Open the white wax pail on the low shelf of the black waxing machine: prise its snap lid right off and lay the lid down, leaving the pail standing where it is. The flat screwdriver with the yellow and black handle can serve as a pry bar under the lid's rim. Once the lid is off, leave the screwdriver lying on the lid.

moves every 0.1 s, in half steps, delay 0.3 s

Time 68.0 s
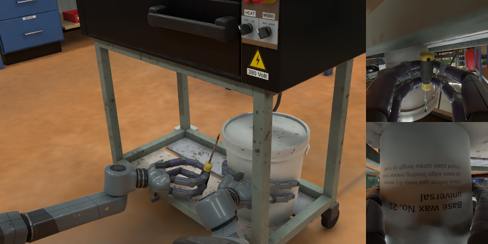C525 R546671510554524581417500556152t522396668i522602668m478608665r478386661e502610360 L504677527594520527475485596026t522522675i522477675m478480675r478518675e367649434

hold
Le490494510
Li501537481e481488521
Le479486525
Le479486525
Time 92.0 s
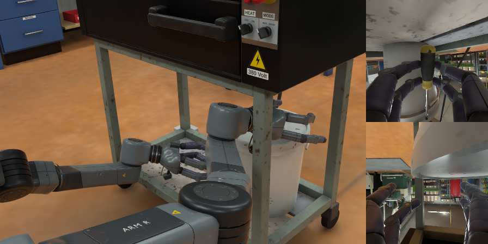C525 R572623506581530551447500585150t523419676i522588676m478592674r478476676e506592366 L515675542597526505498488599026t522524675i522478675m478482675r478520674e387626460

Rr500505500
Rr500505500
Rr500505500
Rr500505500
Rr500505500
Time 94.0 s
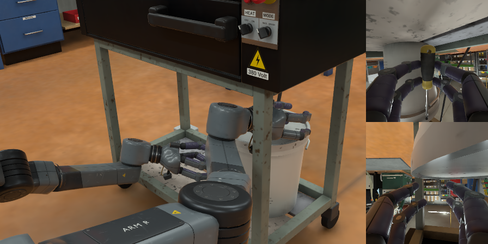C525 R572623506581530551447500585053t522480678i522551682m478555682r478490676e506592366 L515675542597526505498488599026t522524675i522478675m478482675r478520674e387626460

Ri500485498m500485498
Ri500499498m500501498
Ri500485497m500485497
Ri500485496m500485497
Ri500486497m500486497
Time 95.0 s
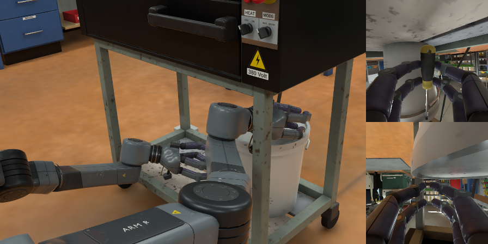C525 R572623506581530551447500585003t522490676i522512676m478516676r478490676e506592366 L515675542597526505498488599026t522524675i522479675m478482675r478520674e387626460

Ri500499500
hold
hold
R508502504500502500500 L508498491
R515506509500504500500 L516498482498498501500
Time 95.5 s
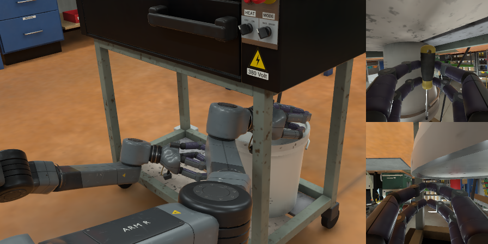C525 R572623506581530551447500585000t522490676i522508675m478508675r478490676e506592366 L515675542597526505498488599026t522524675i522479675m478482675r478520674e387626460

R509508505 L516498485
R503508500 L509496492
R502508499 L505490496
R498506501 L502484499
R498506501 L500480500
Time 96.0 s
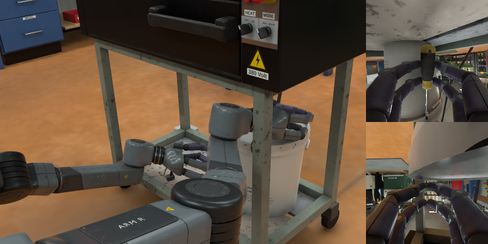C525 R574624507582531549448500586000t522490676i522508675m478508675r478490676e503593369 L517675539596526505497489599026t522524675i522479675m478482675r478520674e386628459

R498506501 L500482500
R497508500t500501500i500499500 L500484500
R497510500t500502500 L503482500
Rt500503499i500499500
Rt500504499i500498500 L498502501
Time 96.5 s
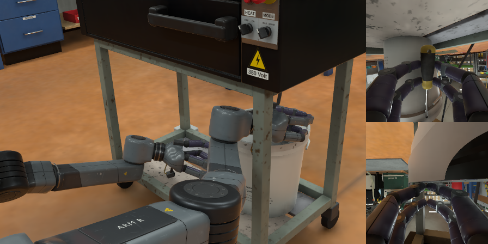C525 R574626507582530549448500586000t522489676i522508675m478508675r478490676e502593369 L518671539596527505498489599026t522524675i522479675m478482675r478520675e384627460

Rt500504498
Rt500502499 L500500500
Rt500500499 L498498501501500502500
R500504500i500499499 L489488506504500512500
R500500500i500500499 L480476511510500522500
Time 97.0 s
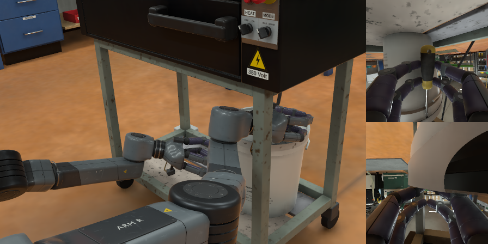C525 R574626507582530549448500586000t522491676i522507675m478508675r478490676e502594369 L518669539596526505498489599026t522524675i522479675m478482675r478520674e383627461

R502498499t500501500i500501499 L474468513514502530500
Ri500502499 L473468511516502533500
Ri500502500 L473464511516502533500
R499498498i500501501 L475464510515502534500
Ri500500502 L479462509515500534500
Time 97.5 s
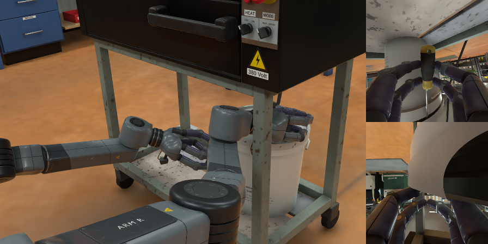C525 R574625507582530549448500586000t522490676i522507674m478508675r478490676e502594369 L513665542590542508500480598026t522524675i522479675m478482675r478520674e375621467

R500498500i500498502 L483460508515500531500
L491466505511502527500
Ri500497501 L497472503509502521500
Ri500497499 L498484501504500512500
Ri500498498 L500494500
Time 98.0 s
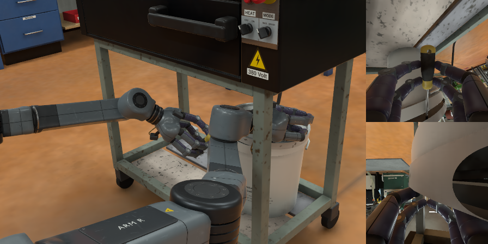C525 R574625507582530549448500586000t522490676i522508675m478508675r478490676e503593369 L507656544574565517508467594026t522524675i522479675m478482675r478520675e368601478

Ri500500498
hold
Ri500501498
Ri500501498
L502498499
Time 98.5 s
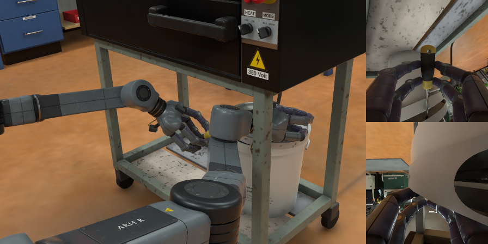C525 R574625507582530549448500586000t522490676i522507675m478508675r478490676e503593369 L506653545569570519511465593026t522524675i522479675m478482675r478520675e369596480

Ri500501500
Ri500500502 L502498499
Ri500498502
Ri500496501
Ri500496501
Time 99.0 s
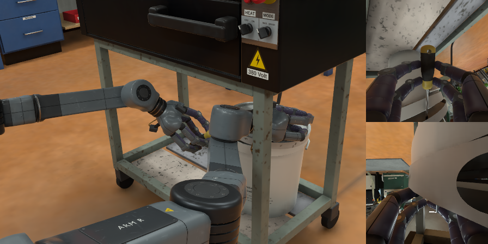C525 R574625507582530549448500586000t522490676i522508674m478508675r478490676e503593369 L507653545569570518511465593026t522524675i522479675m478482675r478520674e369596480

R496494495502500499500t500492500i500513501m500510501r500492500e511492491
R487484487505498493500t500484500i500525501m500519501r500483500
R475478479507496489500t500483500m500519501r500482500
R465480472507496489500i500513500
R454484468507494489500m500506500
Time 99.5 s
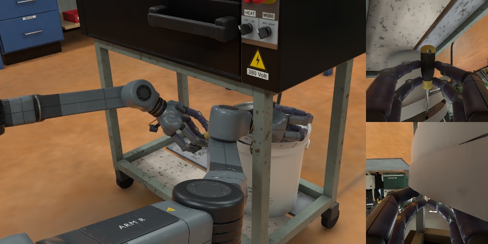C525 R573624506582529550448500585006t522486676i522511676m478512675r478487676e504593369 L507653545569570518511465593026t522524675i522479675m478482675r478520674e369596480

R442488467505494491500
R437492466503496495500e524502466
R431494468502498496500e517502473
R431496471499500496500e509506482
R427500474492498493500e506506488
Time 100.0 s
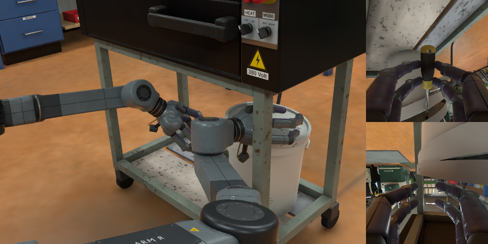C525 R559619497581519556443500582038t522471676i522529676m478528676r478471676e514594355 L507653545569570518511465593026t522524675i522479675m478482675r478520674e369596480

R427498477482496487500e505494496
R427502482466494476500e501484507
R426502491451490468500e497474518 L502496499
R425502496436488459500e493464526 L503490497499500498500
R428504504430486454500e488458536 L503486497
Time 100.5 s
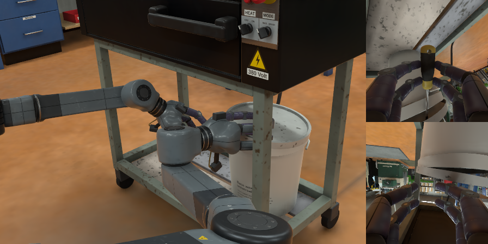C525 R541619491581517556441513580038t522471676i522529676m478528676r478471676e517594351 L507653545569570518511465593026t522524675i522479675m478482675r478520674e369596480

R437504515425484452500e481454543 L503486497500500497500
R451502529424482451500e473452550 L504484499499500496500m499533484r499469486
R467502542425482452500e466450553 L504484499
R480502536443488464500 L504486499497500497500
R491500518473494486500 L505486496i499537480
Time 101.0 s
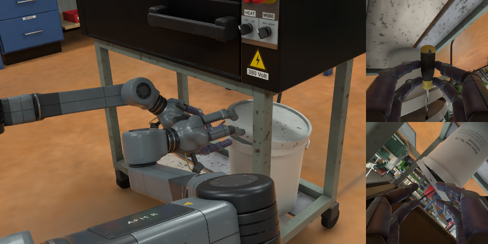C525 R521620493580519556456583535038t522471676i522529676m478528676r478471676e512581362 L508650544571568518510465593026t522524675i522479675m478482675r478520675e369595480

R498500504493498498500 L505486496500500497500
L506482498499500496500
L504488499
L502494499
hold
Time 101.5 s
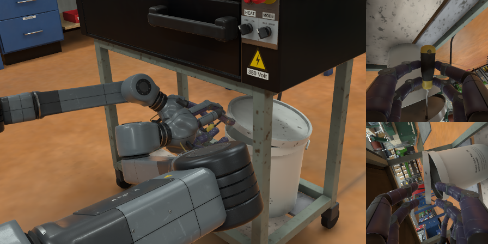C525 R518620498581521555469595509038t522471676i522529676m478528676r478471676e508576368 L509646543572567517509466594026t522524675i522479675m478482675r478520675e369595480

hold
hold
hold
R511498514493502513500
R520496528484504525500
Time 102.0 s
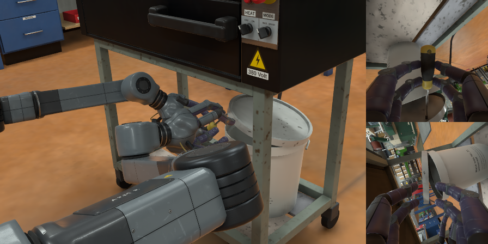C525 R518620498580521556469595509038t522471676i522529676m478528676r478471676e508576368 L509646543573567517509467594026t522524675i522479675m478482675r478520675e369594480

R522494531484504525500
R520496528486502521500
R526500523493500513500
R529502517497500505500
R528506516
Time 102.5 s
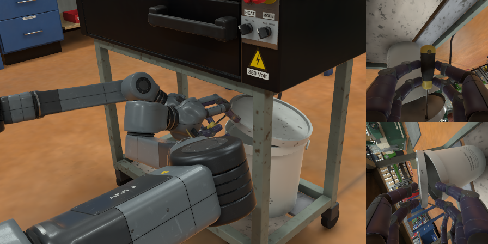C525 R523620504576541550453588500038t522471676i522529676m478528676r478471676e506575370 L509646543573567517509467594026t522524675i522479675m478482675r478520675e369594480

R528504516
R531504516
R527504514
R515502509
hold
